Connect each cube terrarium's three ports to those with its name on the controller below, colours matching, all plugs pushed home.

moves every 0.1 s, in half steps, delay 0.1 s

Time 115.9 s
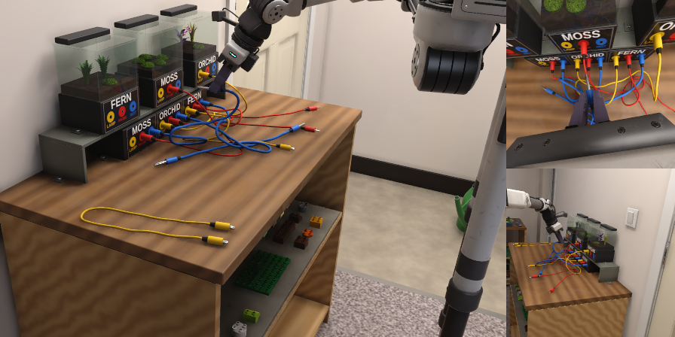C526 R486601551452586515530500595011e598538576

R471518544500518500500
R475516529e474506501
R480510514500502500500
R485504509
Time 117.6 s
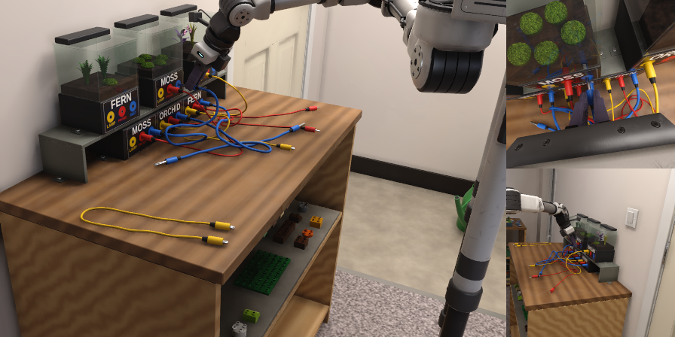C526 R471604564454586522542500591011e584542576

R472500513e479502498
R470500513e477506498
R468498514e482506499
R473498511e486502498
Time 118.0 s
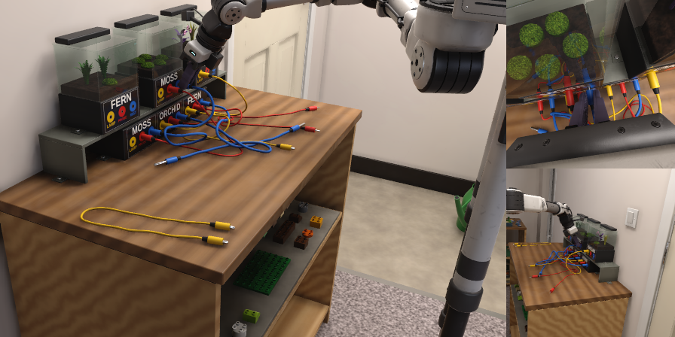C526 R466605566455587521542500591011e580542575

R487498506
R494498503
R500498500
R502498498
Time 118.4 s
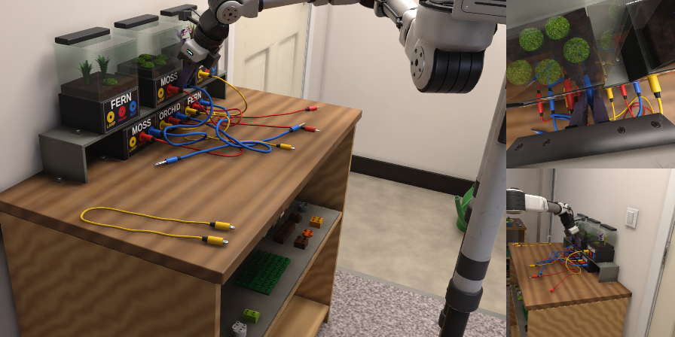C526 R466605566455587521542499591011e578542575

hold
hold
R500498498500498500513
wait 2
R500498498500500502500
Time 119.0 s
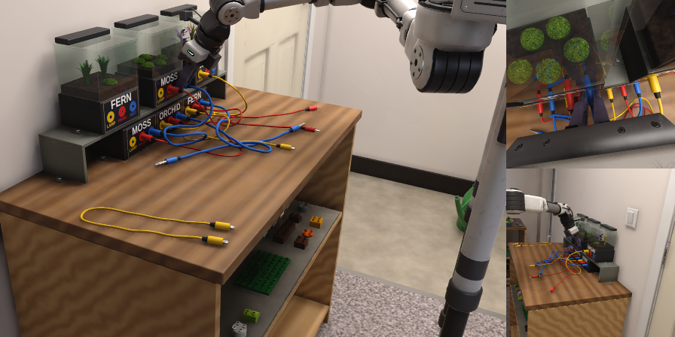C526 R466605566454586522541499591011e579542575

hold
hold
R502500500
R510486496
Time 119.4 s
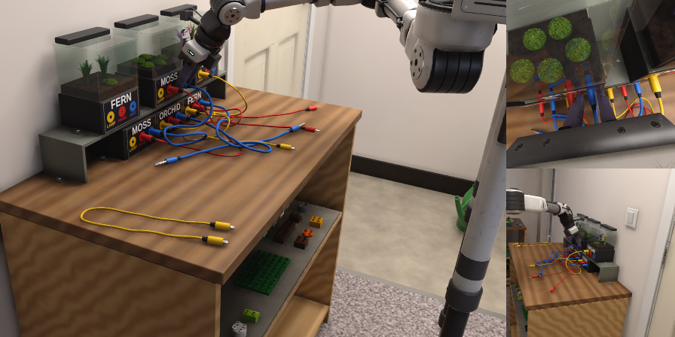C526 R465604566453586522541500591024e579542575

R516472487
R515464457500494500500
R509468425500486498500e501474494
R499480405500472498500e491486495
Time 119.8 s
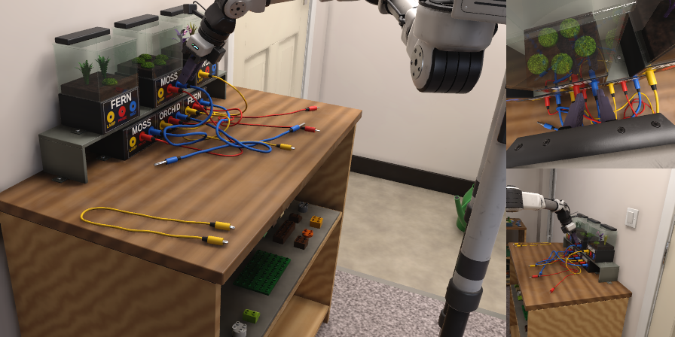C526 R468599560452586520539500592024e581540575

R493494400498458498500e485496497
R488504399498450498500
R488506399500448498500
R490512398500446498500
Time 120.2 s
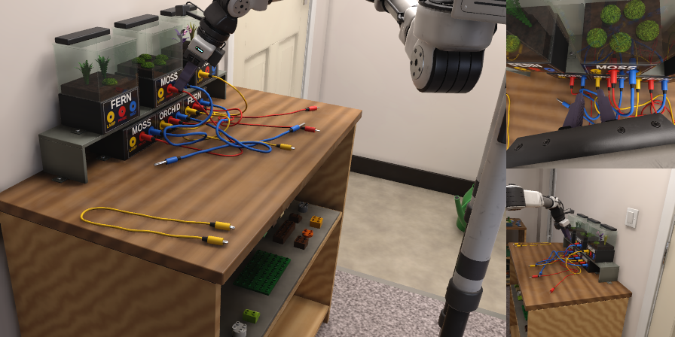C526 R467598540450586506511500599024e579539574

R491522404500446498500e470526501
R492544418498446498500e470540503
R495566436500448498500e470552503
R499584458500450500500e479568506
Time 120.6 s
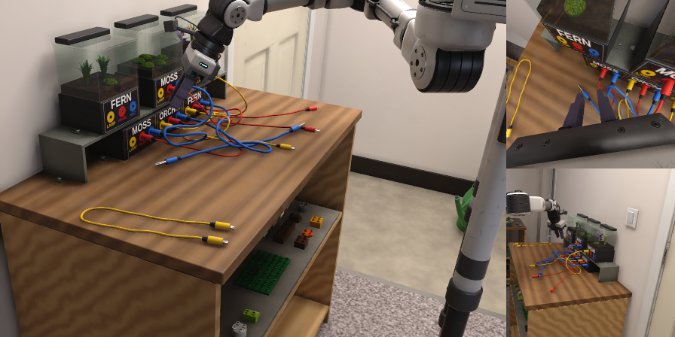C526 R466604522452587487474500597024e572544574

R501588473500452500500e489566506
R502584487498462500500
R501576494500474498500
R500558498
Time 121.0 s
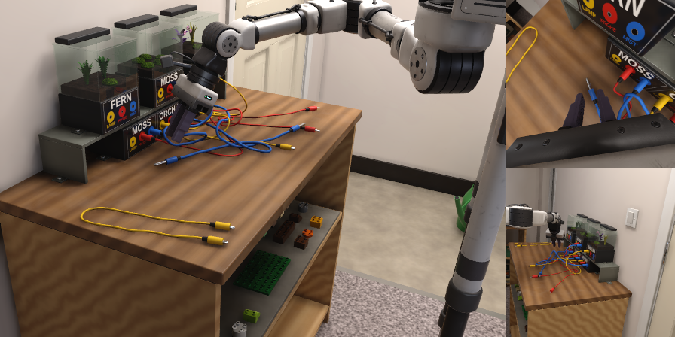C526 R466621517458587474447500585024e569557575

R502540500500494500500
R502520502
R500508502500500500500
hold
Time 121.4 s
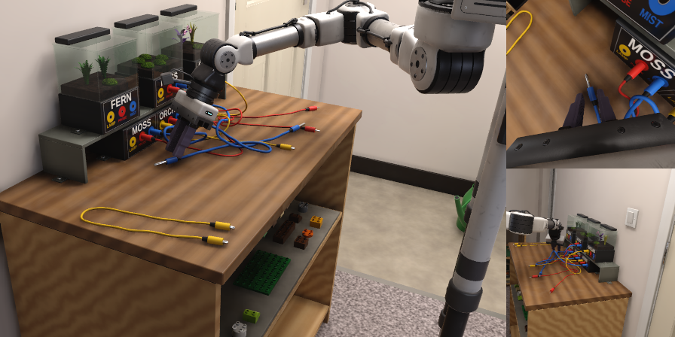C526 R466628517459587472444500583024e569564575

hold
R500498500
hold
R500500498500498500500
R496506499498492502500e498502500
R493512497497484505500
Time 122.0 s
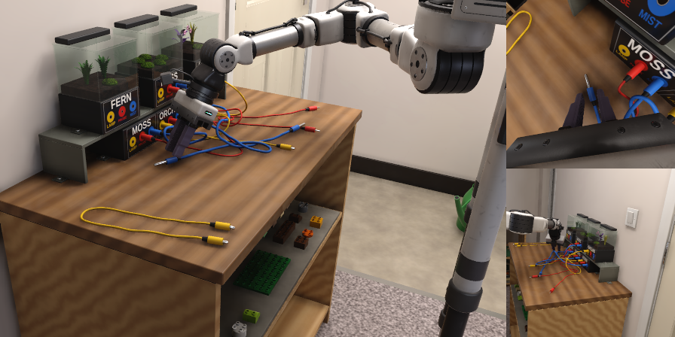C526 R466628517459587472444500583024e568564575

R494514499497486505500
R498514498498492502500
R500512500
R500512500
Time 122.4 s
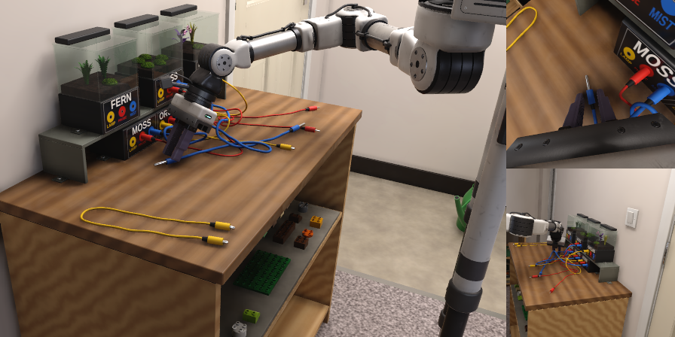C526 R465630517460585467437500578024e568567575

R500510500
hold
hold
R500500500500500500476
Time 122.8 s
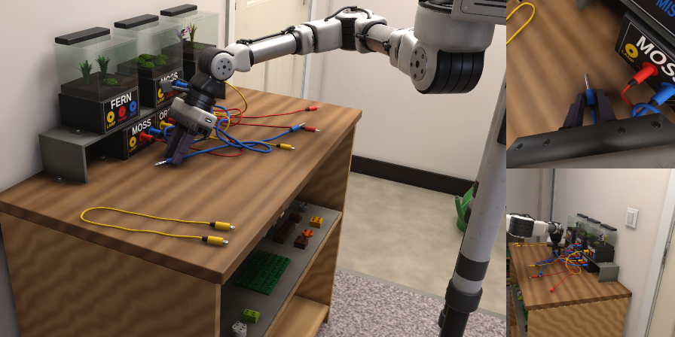C526 R465632517460586467437500578024e568568575

hold
hold
hold
hold
hold
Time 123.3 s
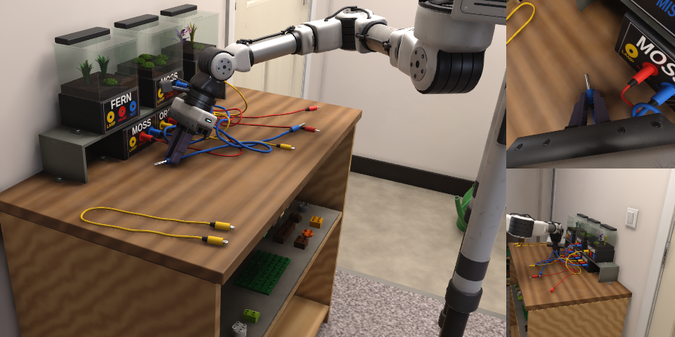C526 R465632517460586467437500578012e568568575

R500496500
R500480500
R500458500
R500428500500504500500
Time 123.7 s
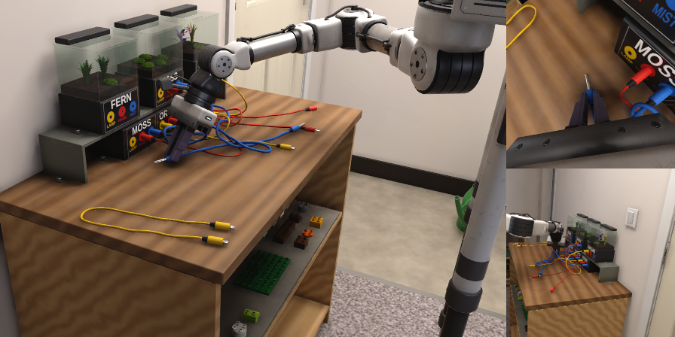C526 R465630517460585467437500578011e568567575

R500404502500508500500e506442501
R504390511500518498500e512426500
R510390525500526500500e529424501
R523412551500534500500
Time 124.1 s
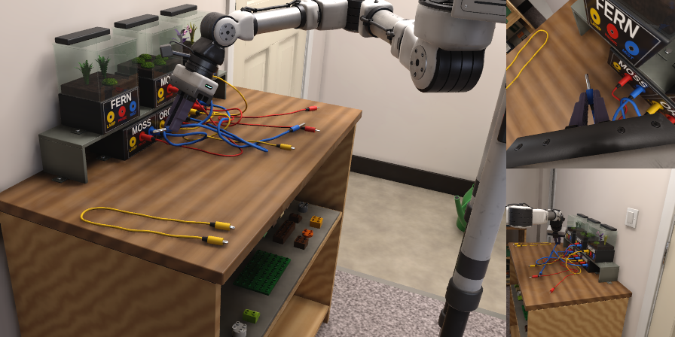C526 R465611518457586471444500583011e570557576

R536436575500538500500
R545462594500540498500e578466507
R550478601502540498500e582470504
R553488602502540500500e581476500
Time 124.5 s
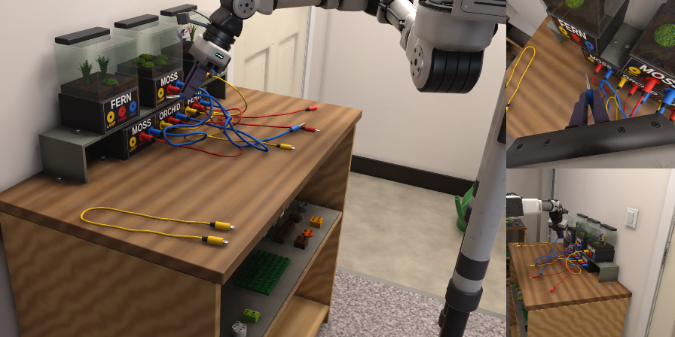C526 R473599533452586483467500594011e582547577

R555494604500538500500e583484498
R555496604500538498500e574488495
R553498604500540498500e568488492
R553500602502540498500e563488491
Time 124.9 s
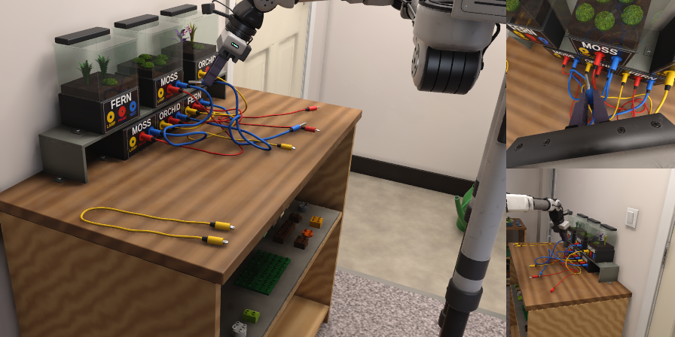C526 R483597554449586496494500600011e599544577

R555504604502540500500e559486488
R555504604502540498500e553490489
R555506604500540498500e545492488
R551508605500536498500e539500491
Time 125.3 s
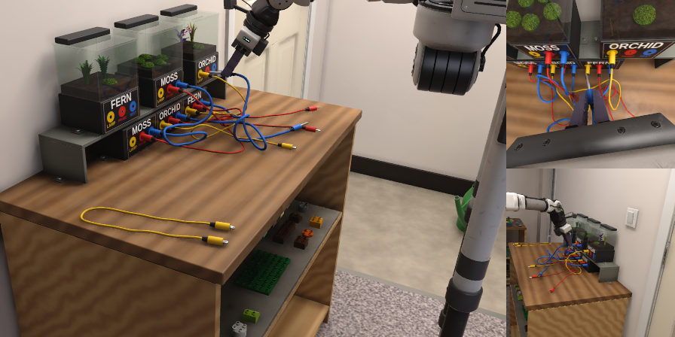C526 R493598575451586511521500598011e611542575

R545512606502530500500e532508494
R529518596502520500500e516514499
R512524581500512500500e501516504
R496524556500506500500
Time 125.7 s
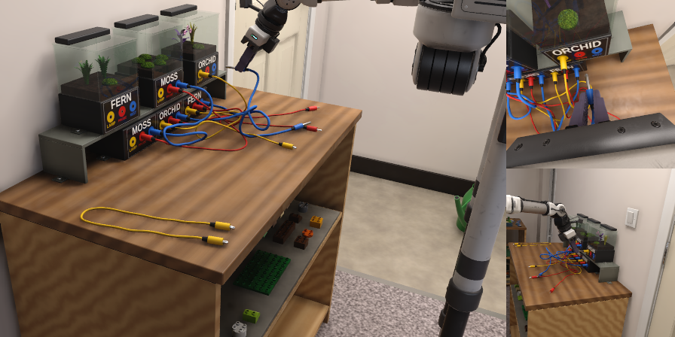C526 R501601596454586520539500592011e617543574

R486520533
R483512517
R485504509
R491498506
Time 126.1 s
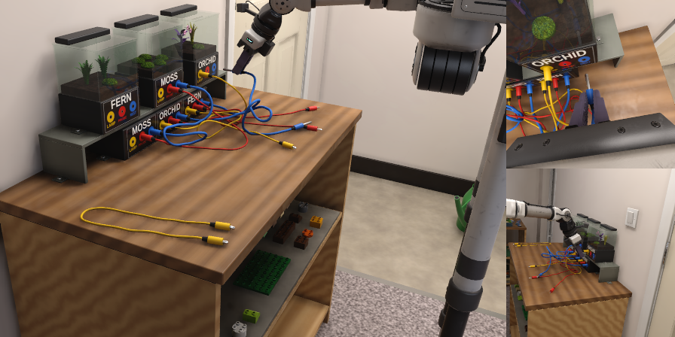C526 R498604602454586521541500591011e614546576

R496500501
hold
hold
hold
R491500506
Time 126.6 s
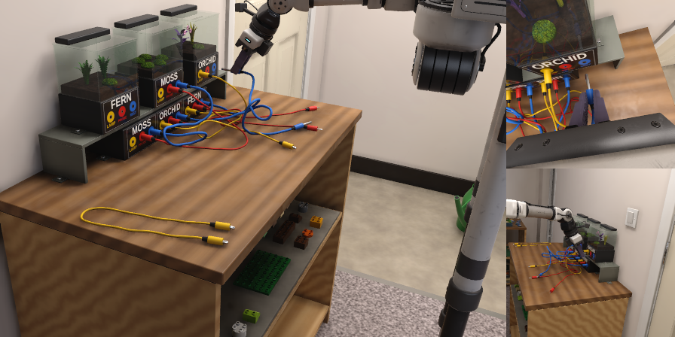C526 R497604602454586521541500591011e613546576

R480500512502500502500
R476500512
R478500512500500502500
R481500509
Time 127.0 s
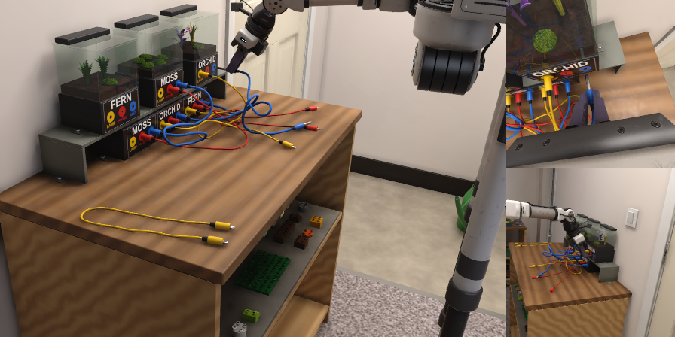C526 R494605604454586521541500591011e610547577

R483500509
R483500507e482494501
R479498510
R476498512
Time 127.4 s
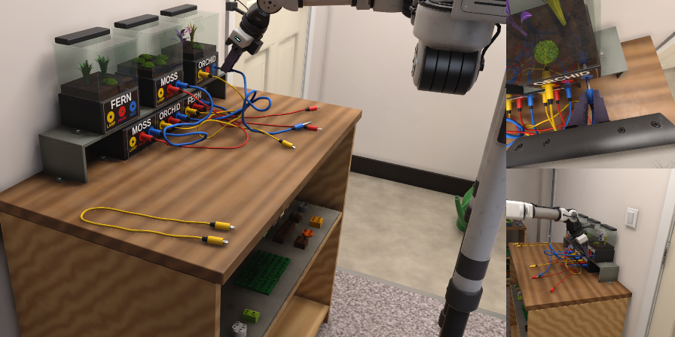C526 R490605606453586521541500591011e606548577

R472498513
R470500513
R468500514
R472498513
